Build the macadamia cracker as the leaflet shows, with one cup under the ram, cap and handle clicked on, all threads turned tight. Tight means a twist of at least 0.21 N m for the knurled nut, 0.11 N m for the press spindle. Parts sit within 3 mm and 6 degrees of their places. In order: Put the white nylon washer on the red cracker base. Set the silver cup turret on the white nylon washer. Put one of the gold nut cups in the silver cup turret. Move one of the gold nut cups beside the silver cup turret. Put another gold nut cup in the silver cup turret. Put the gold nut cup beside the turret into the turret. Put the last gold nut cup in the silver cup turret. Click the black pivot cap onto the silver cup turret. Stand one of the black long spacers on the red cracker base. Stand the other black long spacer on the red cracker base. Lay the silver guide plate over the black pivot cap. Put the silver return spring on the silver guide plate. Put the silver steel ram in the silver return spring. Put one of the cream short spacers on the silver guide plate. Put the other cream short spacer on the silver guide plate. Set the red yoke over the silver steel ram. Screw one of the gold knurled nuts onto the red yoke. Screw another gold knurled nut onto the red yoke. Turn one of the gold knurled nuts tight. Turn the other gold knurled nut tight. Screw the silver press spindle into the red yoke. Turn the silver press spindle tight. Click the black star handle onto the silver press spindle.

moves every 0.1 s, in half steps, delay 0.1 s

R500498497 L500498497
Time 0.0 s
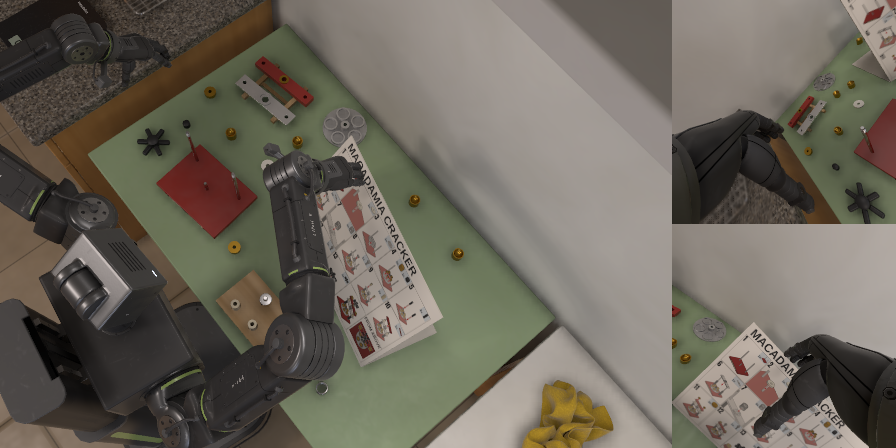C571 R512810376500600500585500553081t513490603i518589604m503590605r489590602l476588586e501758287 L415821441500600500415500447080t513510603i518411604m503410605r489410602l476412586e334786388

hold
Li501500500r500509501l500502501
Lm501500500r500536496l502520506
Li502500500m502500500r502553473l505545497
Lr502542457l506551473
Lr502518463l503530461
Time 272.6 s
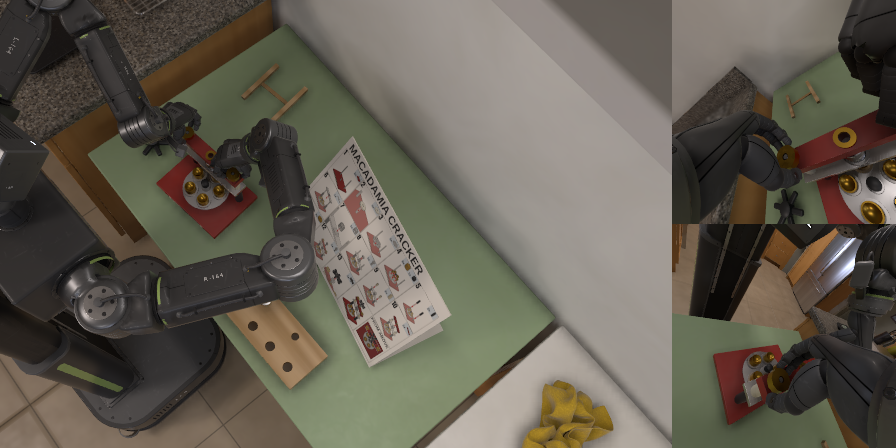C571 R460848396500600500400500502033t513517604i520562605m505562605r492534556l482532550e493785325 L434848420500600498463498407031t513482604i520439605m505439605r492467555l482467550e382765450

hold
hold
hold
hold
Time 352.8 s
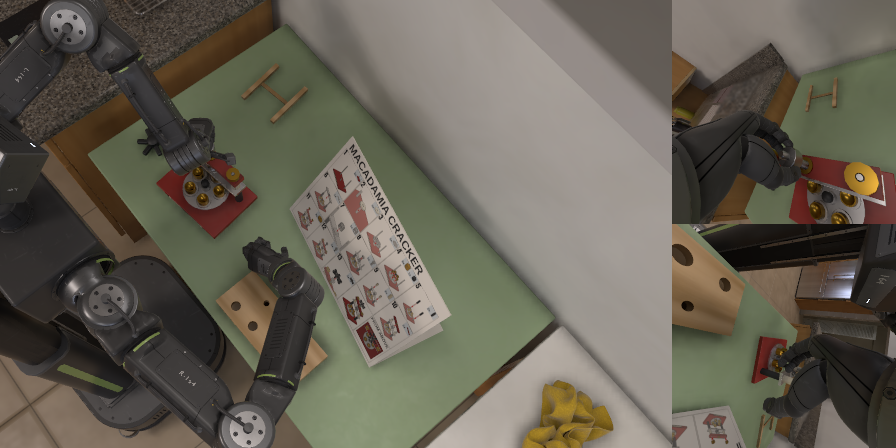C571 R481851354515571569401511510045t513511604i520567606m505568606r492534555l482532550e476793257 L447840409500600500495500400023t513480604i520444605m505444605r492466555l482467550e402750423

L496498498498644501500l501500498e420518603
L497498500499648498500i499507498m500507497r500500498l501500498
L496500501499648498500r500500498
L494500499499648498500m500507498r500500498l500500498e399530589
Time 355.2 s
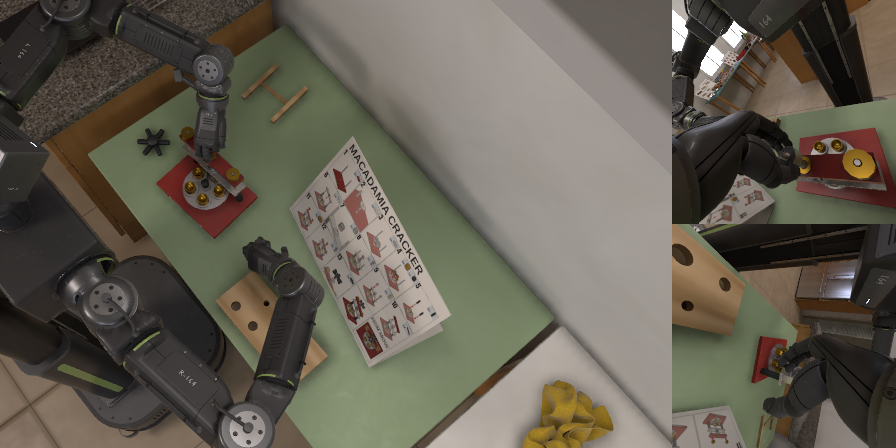C571 R481851354515571569401511510045t513511604i520567606m505568606r492534555l482532550e475793257 L447841408500600499515501599021t513478604i519444605m505445605r491464547l482465543e384785454

L497498500502462499500t500498500i500501500m500501500e474486512
L496498501502424499500t500501500i500499500m500499500
L496498501502390499500i499498500m500498500e429456526
L496500501500364500500t501501500i500498500m500498500
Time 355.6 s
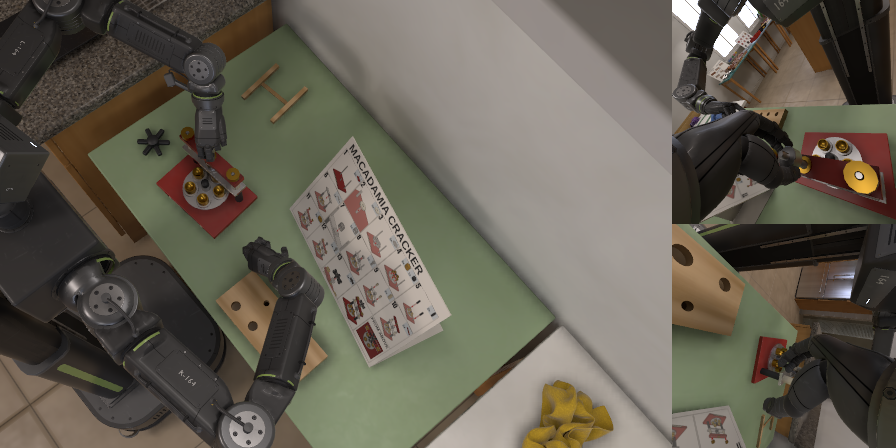C571 R481851354515571569401511510045t513511604i520567606m505568606r492534555l482532550e475793257 L447841408500600501491499600024t512480605i520443605m505443606r491464547l482465543e381783455

L497498500499360498500t501502500i500497500m500498500e444400500
L497496500498384497500m500498500
L498494497498418497500
L498496497498444497500t500501500m500498500r500501503l500500502e510406460
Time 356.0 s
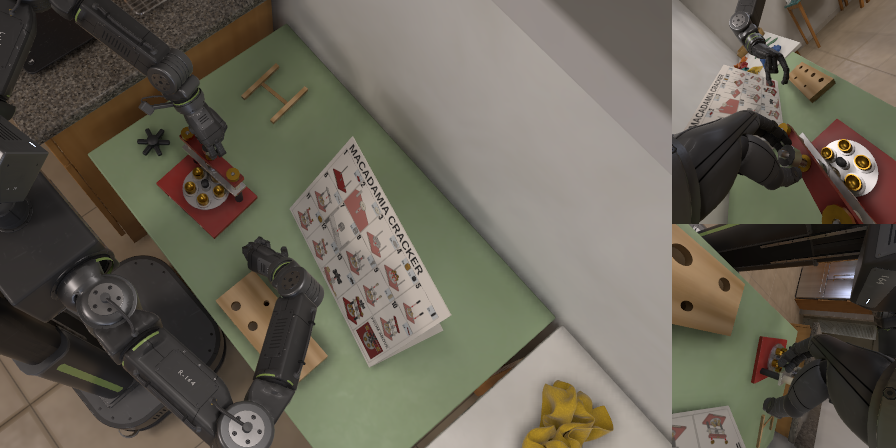C571 R481851354515571569401511510045t513511604i520567606m505568606r492534555l482532550e475793257 L447841409499600501427499569029t513482605i520440605m505441606r491464547l482465543e371770457

L498498497499456498500l501502504e527394439
L496498501499460498500r501502504l500501503
L493498500500460500500m501500500r500501504l501501504e534410429
L492498499498460501500r500500504l500501503
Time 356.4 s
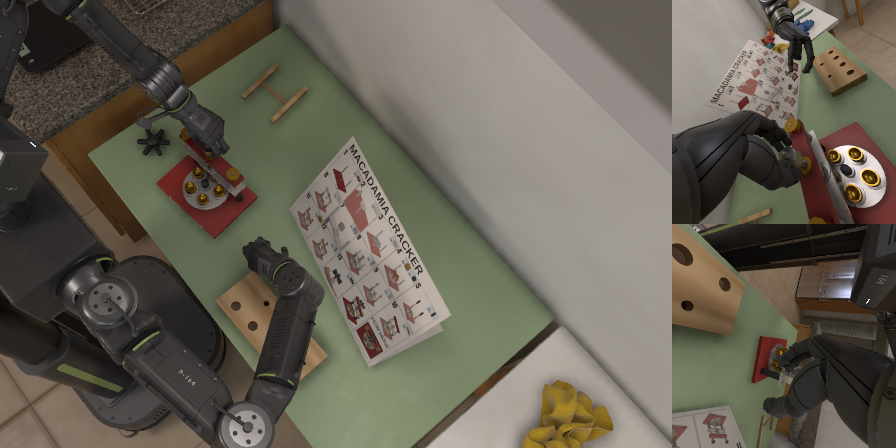C571 R481851354515571569401511510045t513511604i520567606m505568606r492534555l482532550e475793257 L447841408500600500412500547030t513482605i520440605m505439606r492466551l482466546e374753448

L493500498500440503500l501501502
L497500502500406500500r500500502l500500501
L502498506502374499500l500500501
L504494505502356496500l500500501e556548498
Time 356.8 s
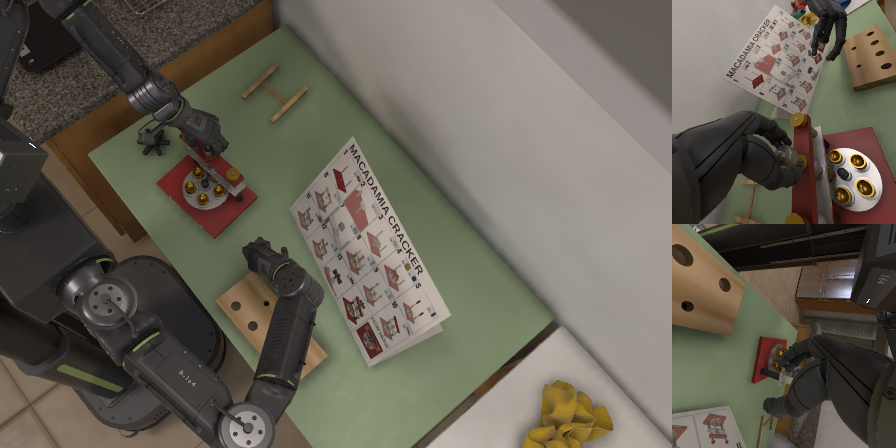C571 R481851354515571569401511510045t513511604i520567606m505568606r492534555l482532550e476793257 L446841408497600500401497512031t513482605i520440605m506438606r492466555l482467549e374754449

L502494499502350496500e589512458
L500496497502350496500e607474419
L498498497503350498500e613444384
L497498500504350499500e607426353
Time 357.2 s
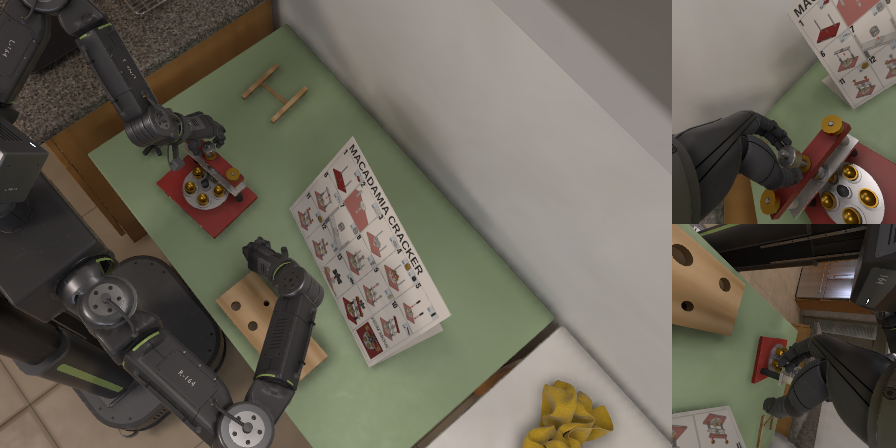C571 R481851354515571569401511510045t513511604i520567606m505568606r492534555l482532550e475793257 L447841408499600498424498435030t513482605i520439605m506439606r492466555l482467550e384759446

L496496501504350502500e593452369
L496496501504350502500e578482391
L496496498501378502500e556500425
L496498498501424502500
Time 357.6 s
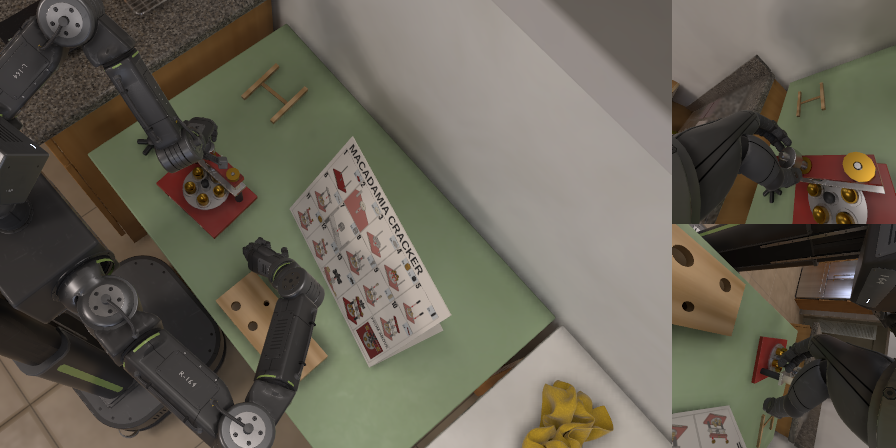C571 R481851354515571569401511510045t513511604i520567606m505568606r492534555l482532550e476793257 L447840409500600500497500400030t513482605i520439605m506439606r492466555l482467550e400750426

hold
hold
hold
hold
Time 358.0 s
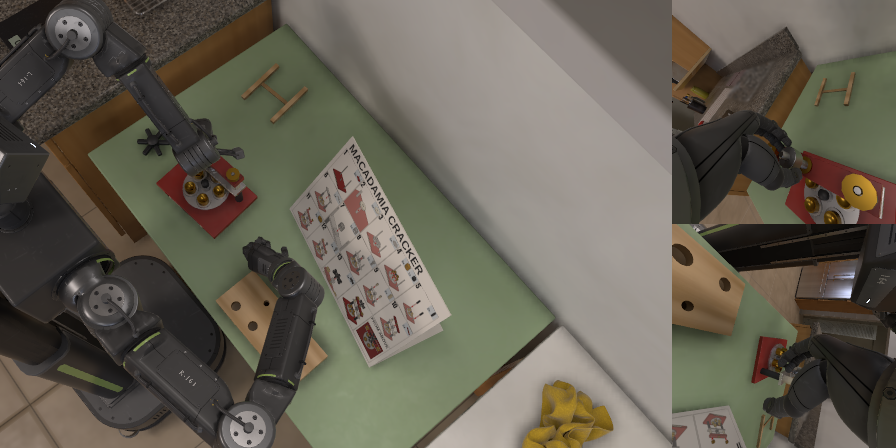C571 R481851354515571569401511510045t513511604i520567606m505568606r492534555l482532550e476793257 L447840408500600500520500402030t513482605i520439605m506439606r492466555l482467550e404750420

L497500500500502500500t500496500i500503500m500504500
L497500500500508500500t500495500i500505500m500506500
L496500498500518500500t500495500i500505500m500506500e494504512
L496500501500536500500t499500500i500505500e489508526
L497500500500570500500t500496499i500502500m500503499e474494532
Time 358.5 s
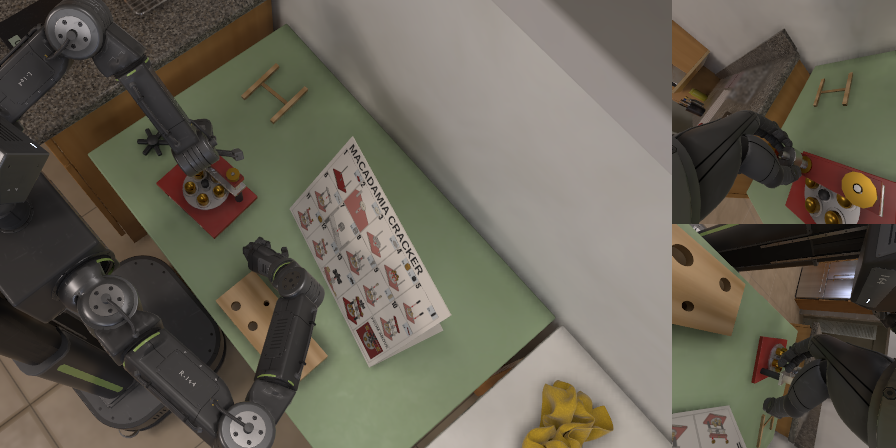C571 R481851354515571569401511510045t513511604i520567606m505568606r492534555l482532550e476793257 L447840408500600500516500401024t513479605i520443606m506443606r492466555l482467550e404750421

L497500500499606498500t500490498i499504499m499505498r500500498l500500498
L496500498499634498500t501484496i499506498m499507497l501500498
L496500498499646498500t501484495i499506498r500500497e420508593
L494500499500648500500t500483495i499508498m500508497l501499498
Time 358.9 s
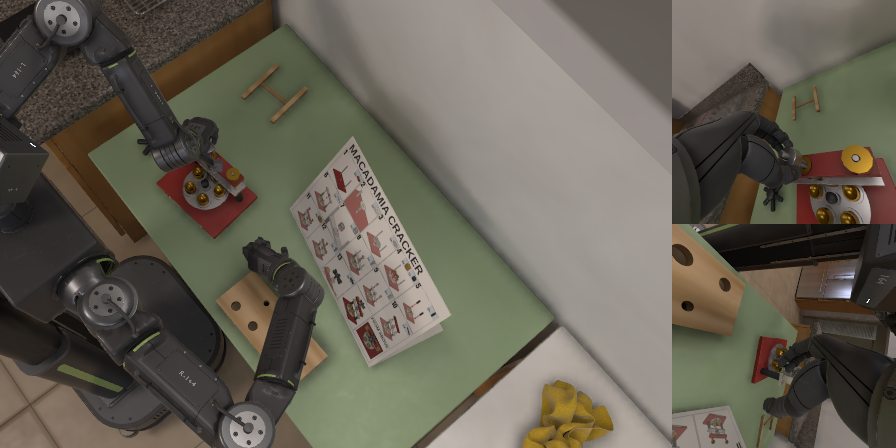C571 R481851354515571569401511510045t513511604i520567606m505568606r492534555l482532550e475793257 L447841408500600500467500405021t513478605i520444605m505445605r492466554l482467549e398749427

L496500501500648500500t500485496r500500498
L496500501499648498500r500500498l500500498e400526586
L496498498499644498500r500500498l500500498e403540581
L494498499499620498500e424538563
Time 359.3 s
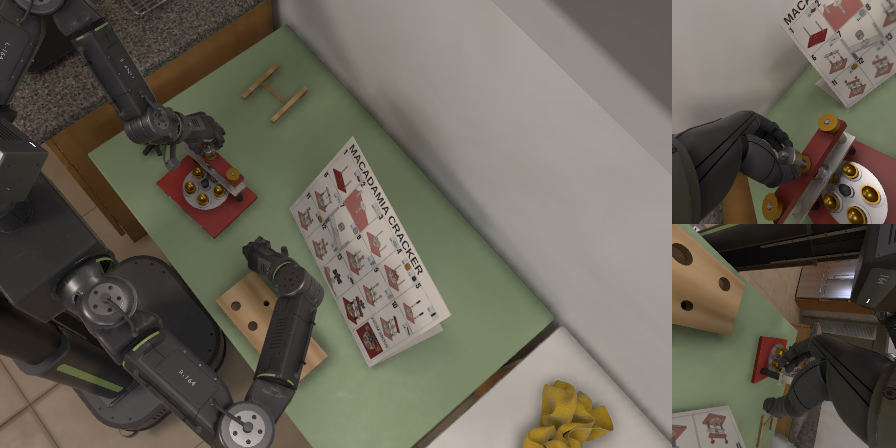C571 R481851354515571569401511510045t513511604i520567606m505568606r492534555l482532550e475793257 L447841408499600500408499460021t514478604i520444605m505444605r492466551l482467546e383751442

L496498501498590497500r500500498l500500498e452530539
L496500501498568497500
L496500498499556498500
L497498500499552498500r500499499l500499499e516454465
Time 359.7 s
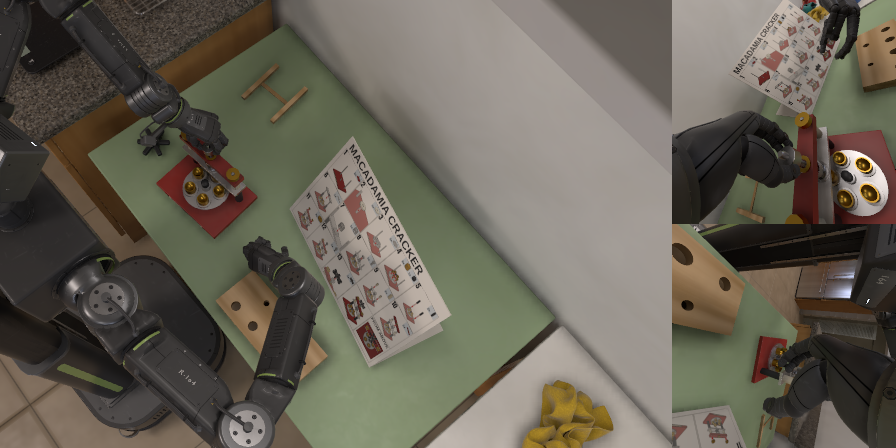C571 R481851354515571569401511510045t513511604i520567606m505568606r492534555l482532550e475793257 L447841408499600500402499519021t513477604i520444606m505444606r492466549l482467544e373756450

L500498500500552500500e503498498
L500498500499560498500
L498500501499568498500e467630573
L497500502499574498500r500499499l500499499
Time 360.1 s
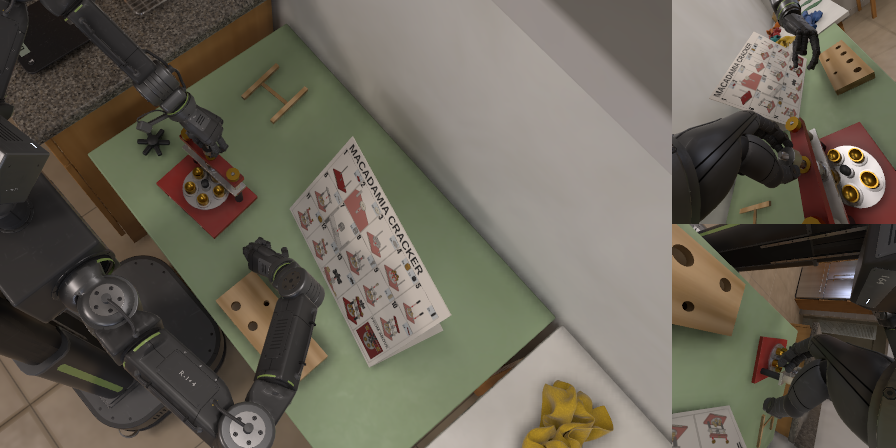C571 R481851354515571569401511510045t513511604i520567606m505568606r492534555l482532550e475793257 L447841408499600501412499547021t513478605i519445605m505445605r492466548l482466543e373754449

L497500502498588501500
L496500501500608500500
L497500500497630500500e556600498
L496500501497644500500e582566475
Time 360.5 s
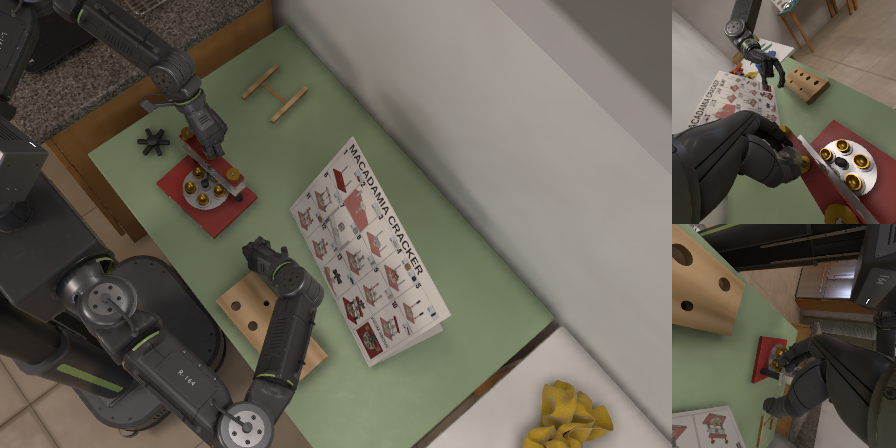C571 R481851354515571569401511510045t513511604i520567606m505568606r492534555l482532550e475793257 L447841408499600501443498582021t513478605i520444606m505445605r492465547l481465543e371776458

L497498500496628498500
L497498500497586500500
hold
hold
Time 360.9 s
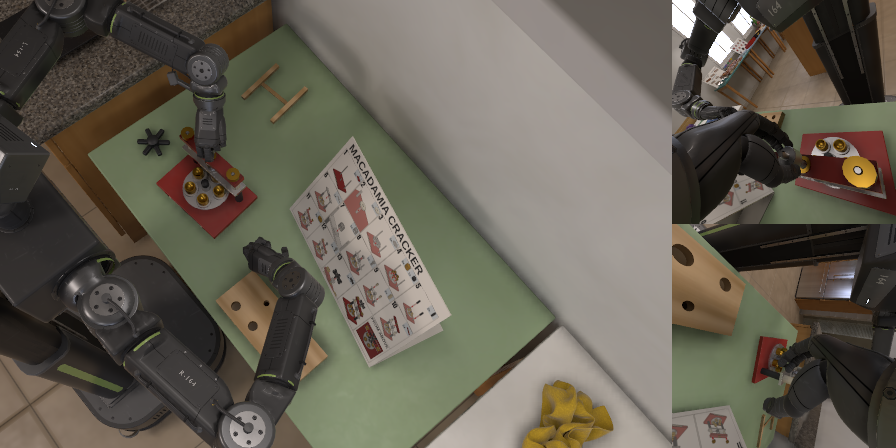C571 R482851354515571569401511510045t513511604i520567606m505568606r492534555l482532550e475793257 L447841408500600499509501600021t514478605i520444606m505445605r492465547l481465542e383785454

hold
Lt499484495r499499500
Lt499487497i499506498m500506498r500499500
L497498500502486499500t500495499i500502499m500502499
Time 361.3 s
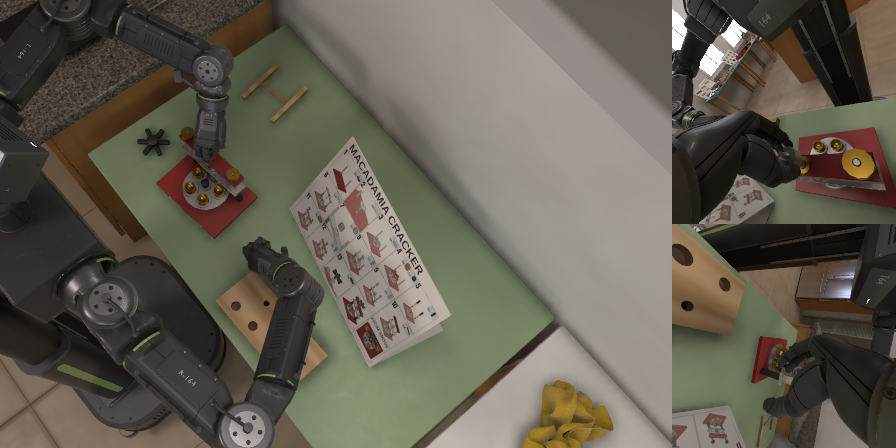C571 R481851354515571569401511510045t513511604i520567606m505568606r492534555l482532550e475793257 L447841408500600500515501599021t513478605i520444606m505445605r492464547l481465542e384785454

L497498500502466499500t500501500i500499500m500499500r500501500e480490510
L497498500502428499500i500499500m500499500r500501500e451476522
L497500500500392500500t501502500i500498500m500499500
L496500501499366498500t501502500i500498500m500498500e426436521
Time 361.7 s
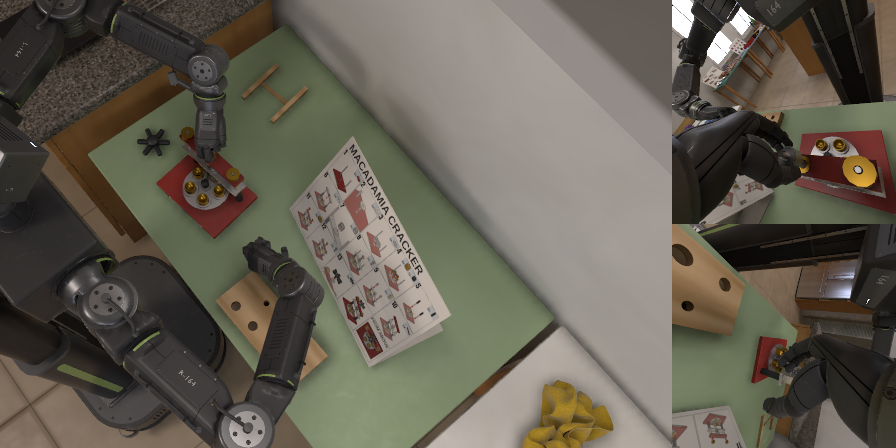C571 R481851354515571569401511510045t513511604i520567606m505568606r492534555l482532550e475793257 L447841408500600501499499600024t513480605i520443606m505443606r492465547l481465542e381783455

L497498500499358498500t501504500i500496500m500496500
L496496498498382497500t500503500e465384484
L496494495496412495500
L496496495498438497500t499500500r500501503l500501503e515392451
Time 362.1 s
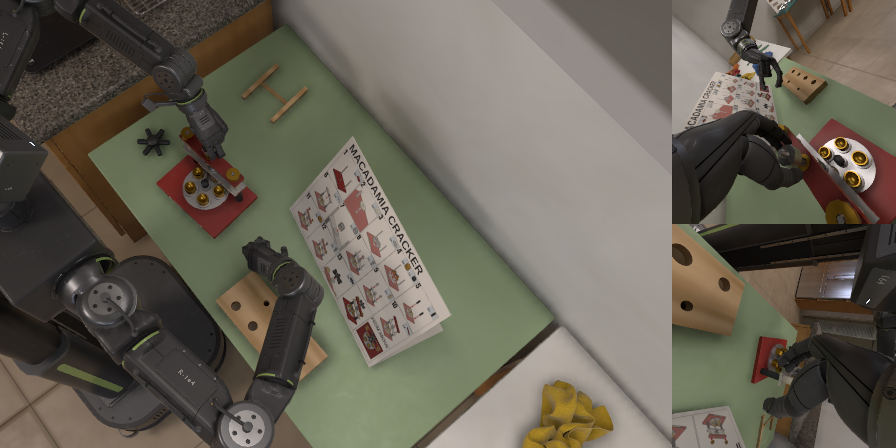C571 R481851354515571569401511510045t513511604i520567606m505568606r492534555l482532550e475793257 L447842409499600502432498573031t514483605i520439606m505439606r492465547l481465542e371770457

L499498498499450498500l500501502e534378426
L496498501498454501500t499499500i500501500r500501506l501502505e535398428
L493498500498454501500l500501502e513452465
L492500499500438503500l501502503
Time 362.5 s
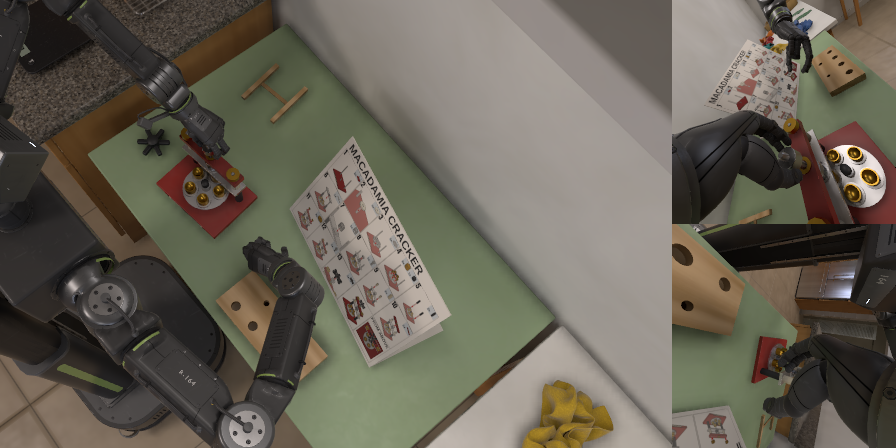C571 R481851354515571569401511510045t513511604i520567606m505568606r492534555l482532550e476793257 L447841408500600500412500548032t513483605i520439605m505439606r492466551l482466545e375752447

L494500499500406500500r500500502l501501502
L501496504502374496500r500500502e515572533
L504494505502356493500
L504492502502350493500m501502499l500500501e586518465
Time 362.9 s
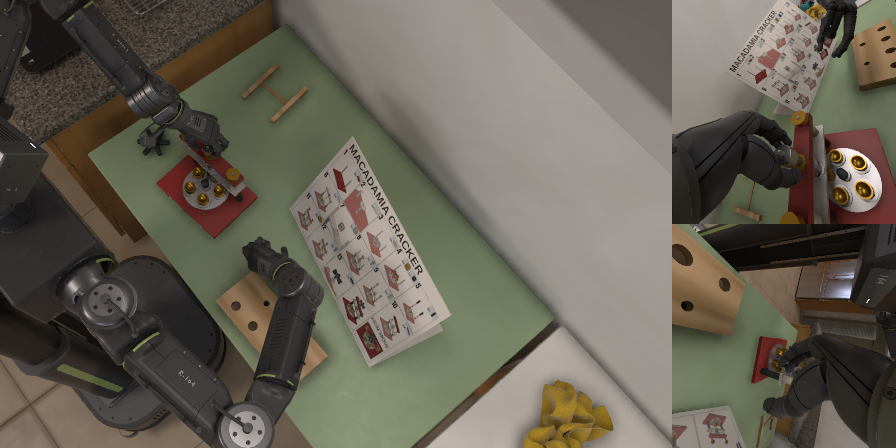C571 R481851354515571569401511510045t513511604i520567606m505568606r492534555l482532550e475793257 L446842408497600500400497505031t512483605i520439606m505438606r492466555l483468549e374758450

L500496497502350496500e607484429
L499498498502350499500e615446387
L496498498503350500500l500499501e610424354
L497498500504350502500e596444362
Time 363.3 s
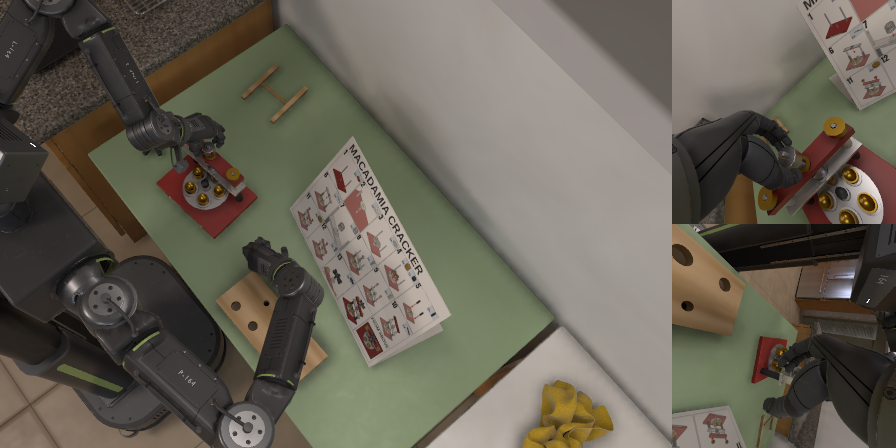C571 R481851354515571569401511510045t513511604i520567606m505568606r492534555l482532550e475793257 L447841408500600498429499429030t512483605i520439606m506440605r492466556l482468549e389757442

L496496501504348502500m500499500e578478388
L496496498501374502500e557498419
L496498498501418502500
hold
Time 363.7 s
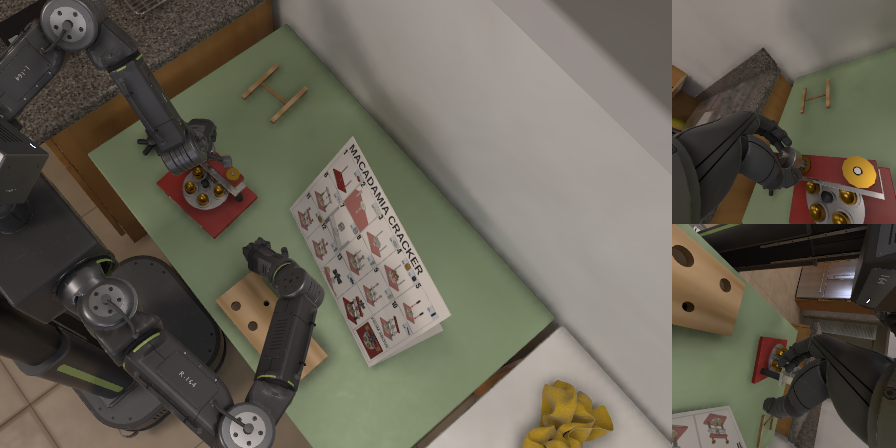C571 R481851354515571569401511510045t513511604i520567606m505568606r492534555l482532550e476793257 L447841408501600500504500400031t512483605i520439606m506439605r492466556l482467550e402751423

hold
hold
hold
L497500500500504500500t500496500i500503500m500502500
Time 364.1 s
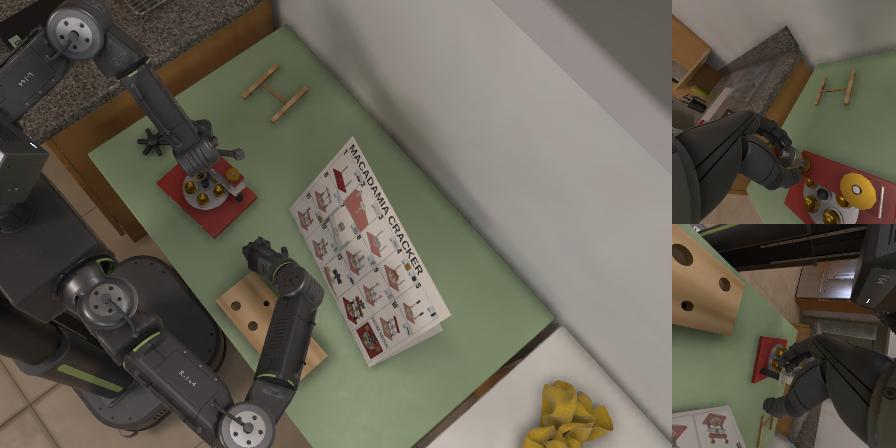C571 R481851354515571569401511510045t513511604i520567606m505568606r492534555l482532550e475793257 L447841408500600500520500402031t512483605i520439606m506439605r492466556l482467550e404751420

L497500502500508500500t500494500i500506500m500505500
L497498502500520500500t500494500i500506500e494504515
L496498501500536500500t500494500i500501500m500505500e488506527
L497500500500570500500t500498499i500502499m499500500e474492532
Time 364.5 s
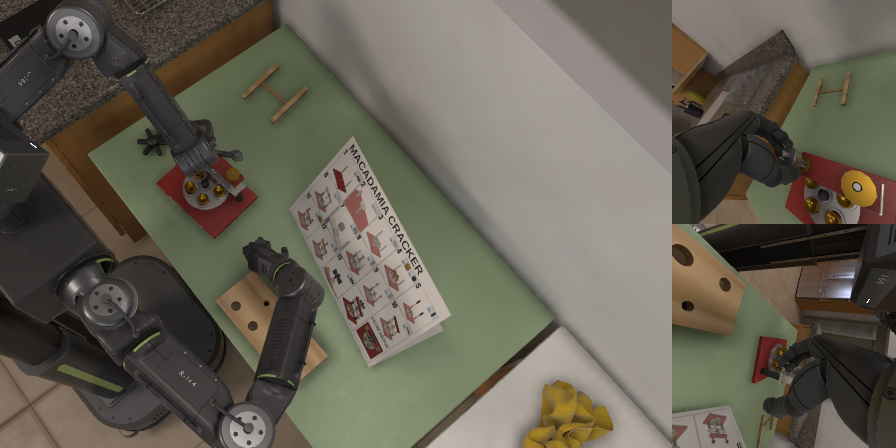C571 R481851354515571569401511510045t513511604i520567606m505568606r492534555l482532550e476793257 L447841408500600500514500401024t513479605i520443606m506443605r492466556l482467550e404751421

L497500500499606498500t500492498i499505499m499502499r500500499l500500499
L497500500499632498500t500487496i499508498m500505498r500500497l500500498
L494500499500646500500t500483495i499509498m500507498e420508593
L494498499500648500500i499508498l501500498
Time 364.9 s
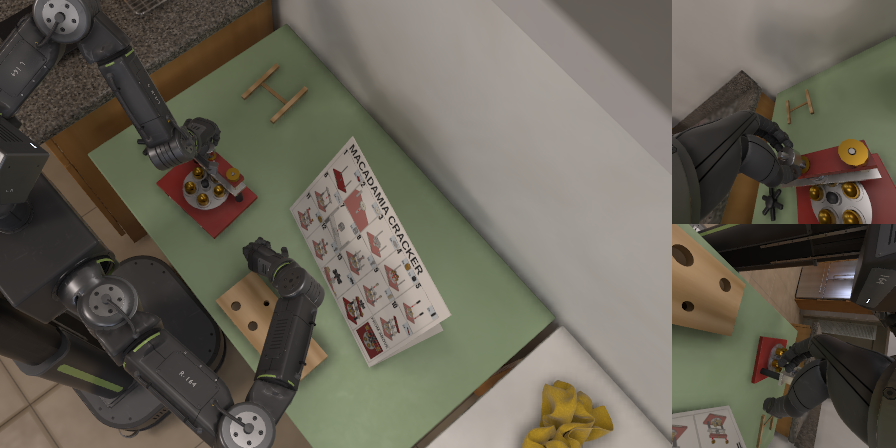C571 R481851354515571569401511510045t513511604i520567606m505568606r492534555l482532550e476793257 L447841408500600500458500409021t513478605i520445605m505443605r492466554l482467549e398749427

L496498501500650500500r500500498l501500498
L496500501499650498500r500500498e397532593
L496498501499646498500r500500498l500500498e403538581
L496498501498618497500e426536561
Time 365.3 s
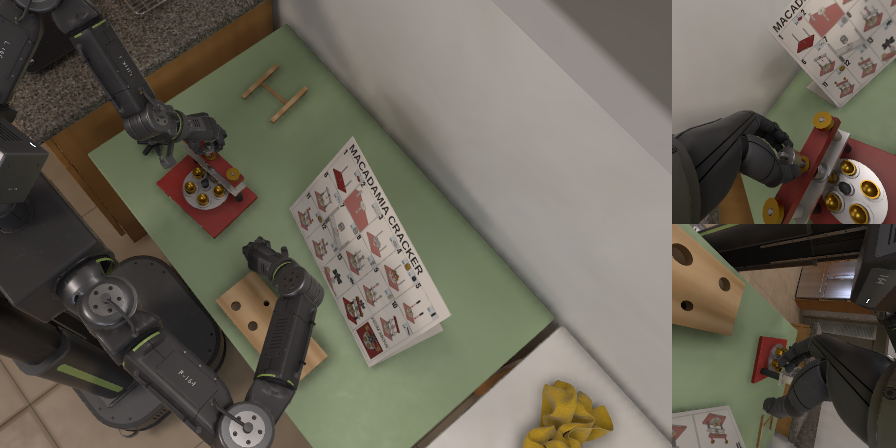C571 R481851354515571569401511510045t513511604i520567606m505568606r492534555l482532550e476793257 L447842408498600500405498470021t513478605i520445605m505444605r492466551l483467547e383752443

L497498502498588497500r500500498l500500498e452524536
L497498502498564497500
L496500501499554498500
L496500501499550498500t499485496r500499498l500499499
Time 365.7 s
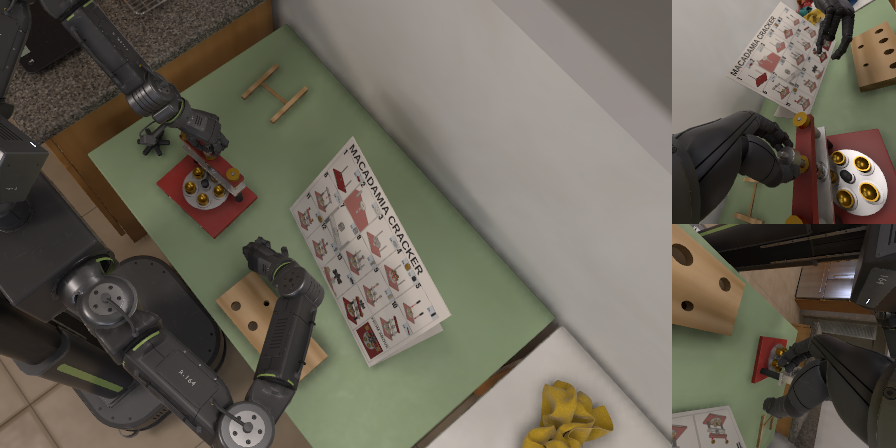C571 R481851354515571569401511510045t513511604i520567606m505568606r492534555l482532550e475793257 L447842408499600500402499521021t513477604i520444606m505443605r492466549l482467545e374756450

L498498501500548500500e519458465
L501498502502556499500
L501498502500566497500e468614570
L498498501499576498500m500507497r499499499l500499499
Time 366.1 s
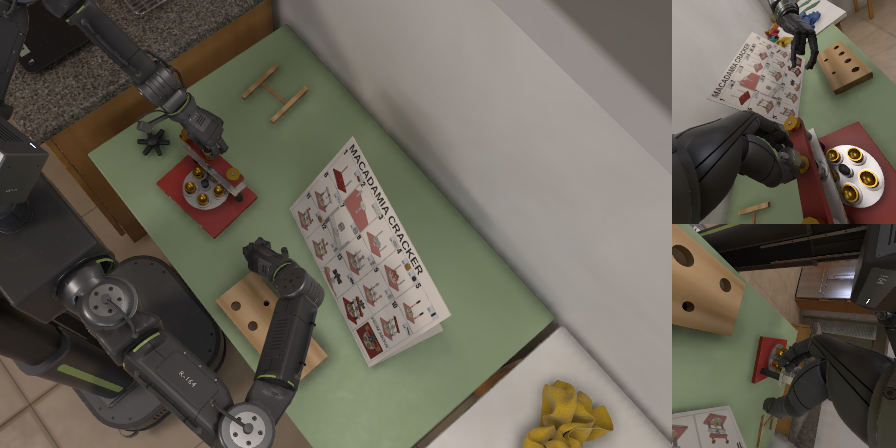C571 R481851354515571569401511510045t513511604i520567606m505568606r492534555l482532550e475793257 L447842408499600501412499548021t512478605i520445605m505444605r492466548l482466544e375751447

L496500505497586500500
L497500502498606501500
L498500501498628501500
L498500501497642500500e572578483
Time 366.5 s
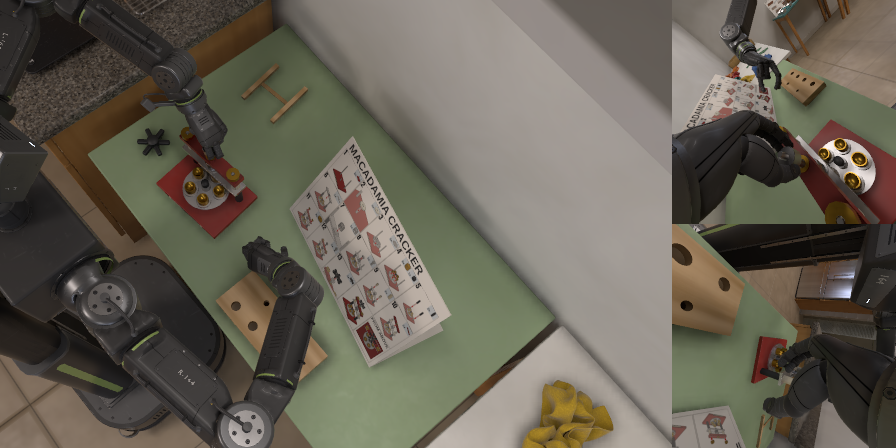C571 R481851354515571569401511510045t513511604i520567606m505568606r492534555l482532550e475793257 L447842408499600502447498585021t513478605i520445606m505444605r491465547l482465543e371774457

L498498501494636499500
L499498498496594498500
L499498498497550500500
L497498500500518500500
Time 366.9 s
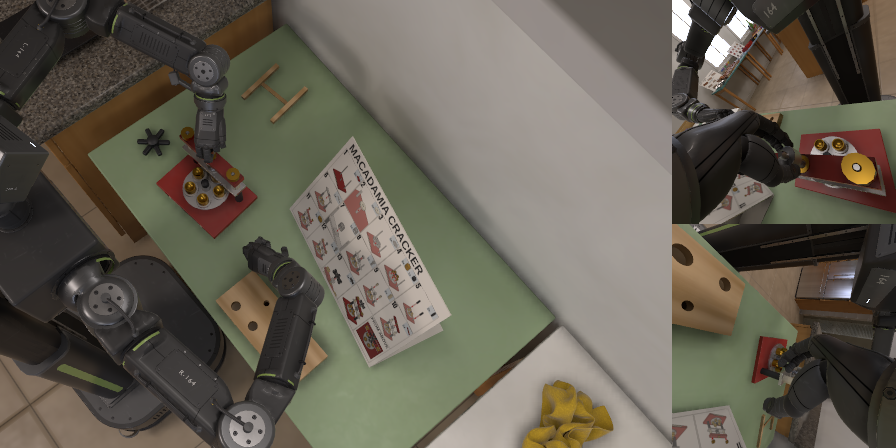C571 R481851354515571569401511510045t513511604i520567606m505568606r492534555l482532550e476793257 L447842408500600499511501599021t513478605i520445606m505444605r491465547l482465543e382785454

L497498500
hold
Lt498486496m500505498r500499500
L497498500501488502500t499494498i500503499m500502499e494490502
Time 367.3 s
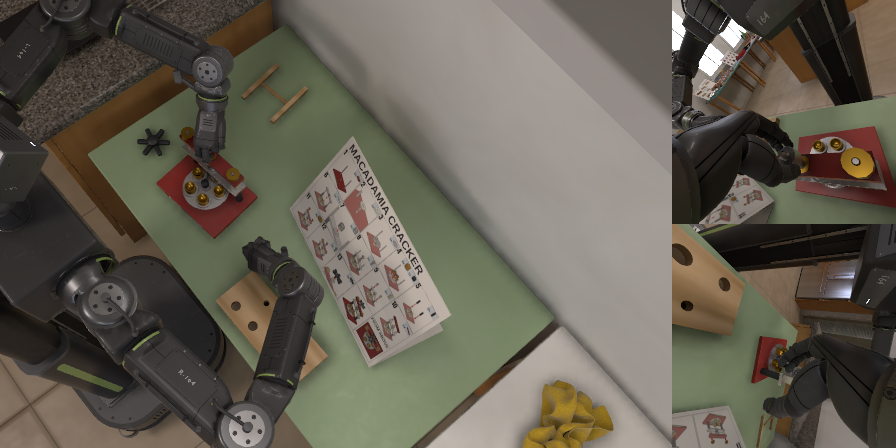C571 R481851354515571569401511510045t513511604i520567606m505568606r492534555l482532550e475793257 L447842408500600499516501599021t513478605i520445606m505444605r491465547l482465543e384785454

L497498500501470502500t500501500i500499500m500499500r500501500
L497498500501436502500r500501500
L498498501502400499500t500501500i500498500m500498500e437466526
L497498502502372499500t500501500i500498500m500498500
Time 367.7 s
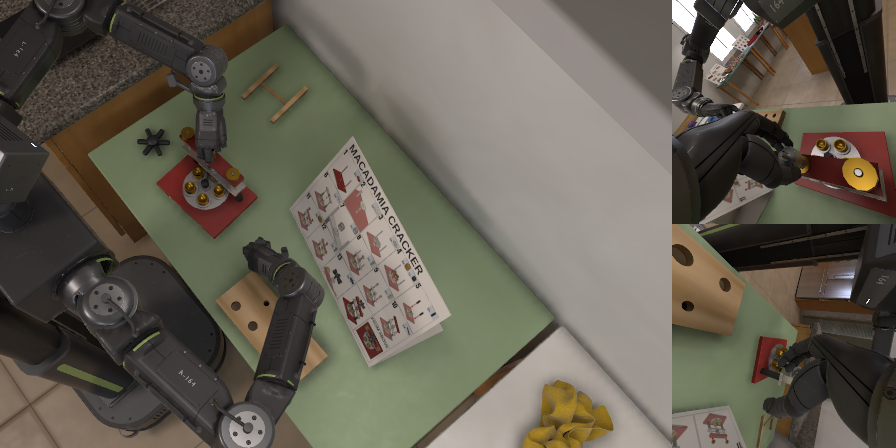C571 R481851354515571569401511510045t513511604i520567606m505568606r492534555l482532550e475793257 L447842408500600500495500600025t513480605i520443606m505443605r492465547l482465543e382783455

L496498501500358497500t501503500i500496500m500496500e438402504
L496496498498376497500i499496500m500498500
L496496498496410498500
L498496497496440498500t500501500i500499500r500501503l500501501
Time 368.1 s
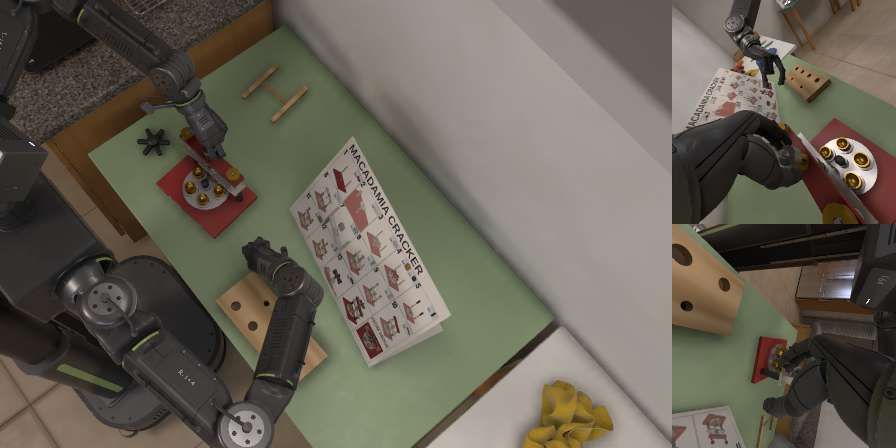C571 R481851354515571569401511510045t513511604i520567606m505568606r492534555l482532550e475793257 L447842409500600501430499571031t514483605i520439606m505439605r492465547l482465543e372771456

L496498498497458500500t499500500l500502504e521410451
L496498498499462498500i500501500r500501506l500501503
L493498500500464500500e541396419
L493498500501464502500t500499500l500500501
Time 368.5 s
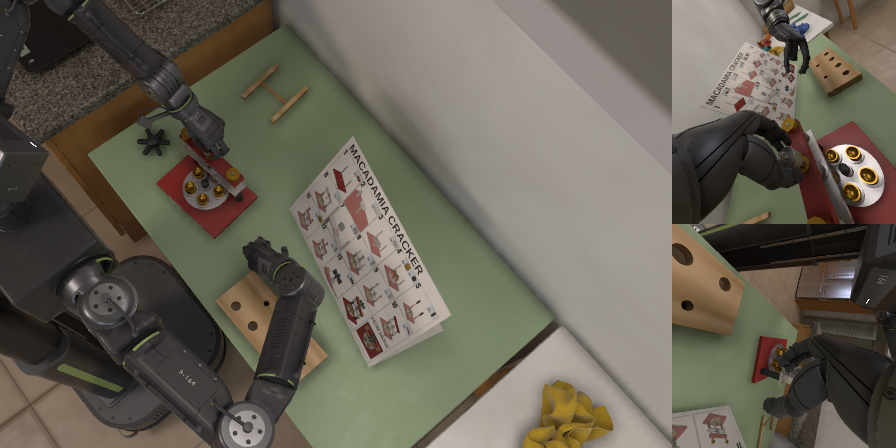C571 R481851354515571569401511510045t513511604i520567606m505568606r492534555l482532550e475793257 L447842408500600500414500550031t513483605i520439606m505439605r492467552l482467546e374755449

L494500499501462502500r500500502l500500501
L496502498501438502500l500500501
L500500503500402500500l500500501e486590561
L502496506500372497500r500500501l500500501
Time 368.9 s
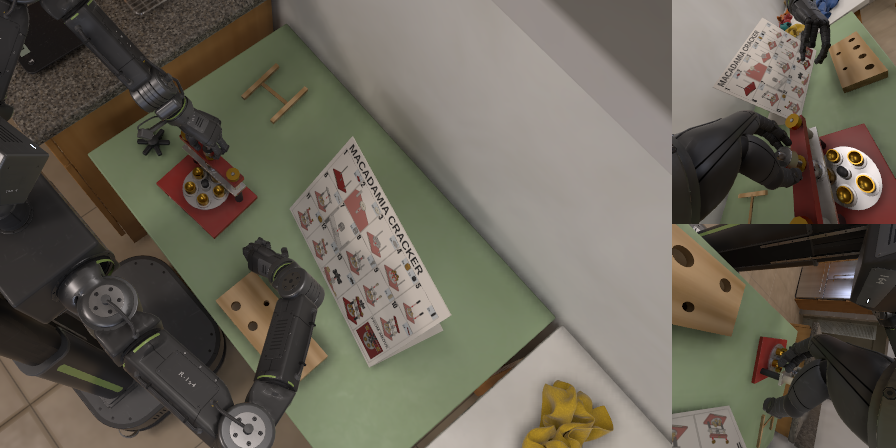C571 R481851354515571569401511510045t513511604i520567606m505568606r492534555l482532550e476793257 L446843408497600500404497527030t513482605i520439606m505439605r492467554l481466547e375752447

L502492503501356494500l501500501e558544494
L502494499504350495500l501501502e590512459
L500496497503350498500e609476419
L499498498504350499500l500500501e615442380
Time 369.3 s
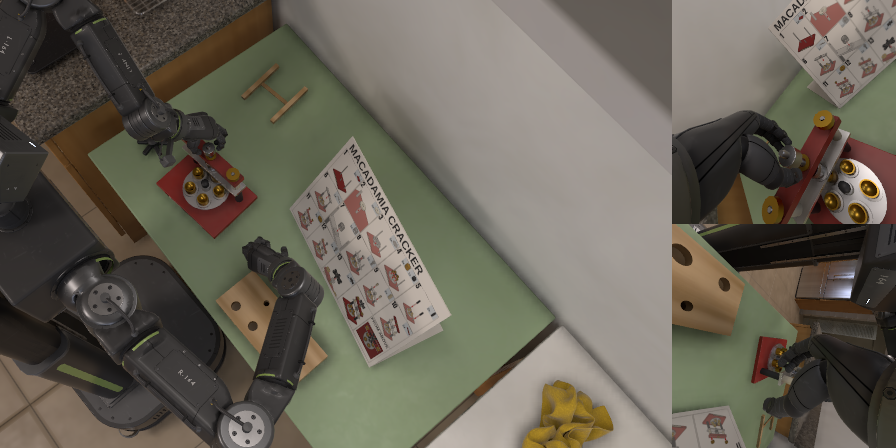C571 R481851354515571569401511510045t513511604i520567606m505568606r492534555l482532550e475793257 L447842408499600499413498450030t513482605i520439606m505439605r492467555l482467549e381761449

L497498500503350500500l500500501e607422350
L496496501503350500500
L496496501503350500500e574480393
L494498499503382500500e552500426
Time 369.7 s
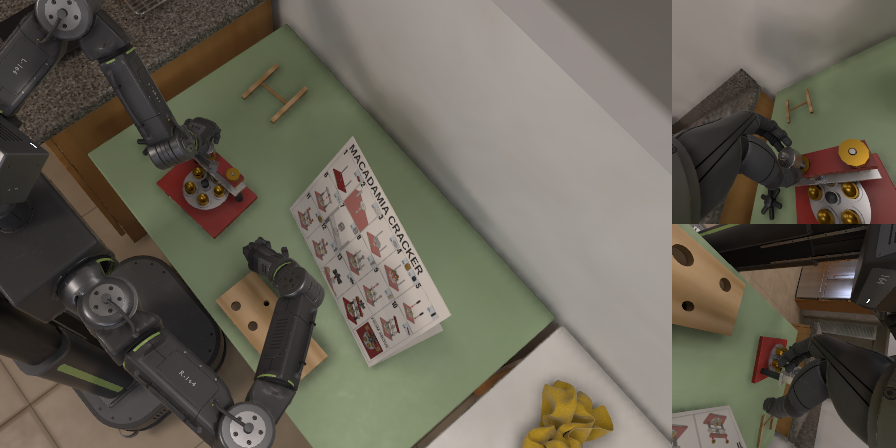C571 R481851354515571569401511510045t513511604i520567606m505568606r492534555l482532550e476793257 L447842408500600499479499402030t513482605i520439606m505439605r492467555l482467550e398752430

L496498498501428502500
hold
L496498498
hold
